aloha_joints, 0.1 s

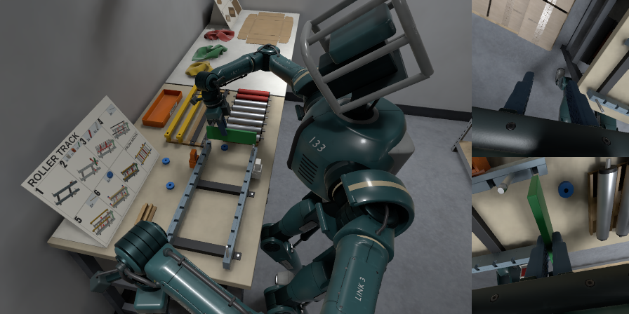R joints 77 68 -76 116 -80 101 61, 347 -294 133, -25 6 -97, -22 -97 0, 7. L joints 110 64 -97 99 100 -99 35, 448 344 231, 0 0 -100, 0 -100 0, 45. Torso joints 383. Base. Camera 311 565 843, -1 -71 -70, -100 1 0
[1.916, 1.116, -1.694, 1.728, 1.751, -1.734, 0.619, 0.41, 1.350, 1.195, -1.326, 2.021, -1.397, 1.771, 1.071, 0.07, 0.383, 0.000, 0.000, 0.000]

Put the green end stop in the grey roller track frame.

[1.916, 1.116, -1.694, 1.728, 1.751, -1.734, 0.619, 0.41, 1.332, 1.196, -1.334, 2.021, -1.416, 1.751, 1.067, 0.00, 0.383, 0.000, 0.000, 0.000]
